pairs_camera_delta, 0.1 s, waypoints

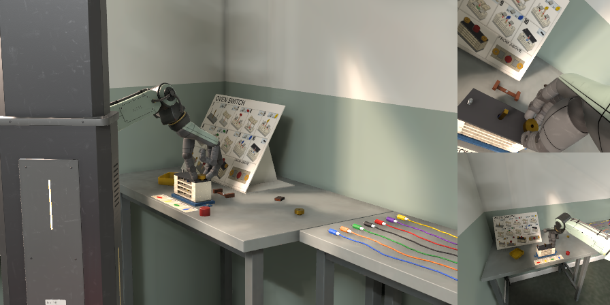R -80 61 2106, 0 98 19, 93 -7 36, 20, tips 20 36 149, 31 74 150, 9 76 151, -13 51 71. Base. Camera 545, 0 -98 -19

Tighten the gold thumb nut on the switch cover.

position x=+1 y=+0 z=+0 rotation rx=+0.2 ry=+21.2 rz=+4.0 grip=-14 thumb thumb_x=+1 thumb_y=+6 thumb_z=-1 index index_x=-1 index_y=-3 index_z=+0 middle middle_x=+0 middle_y=-4 middle_z=-2 ring ring_x=+0 ring_y=-1 ring_z=+1 | base forward=+0 left=+0 turn_left=+0.0
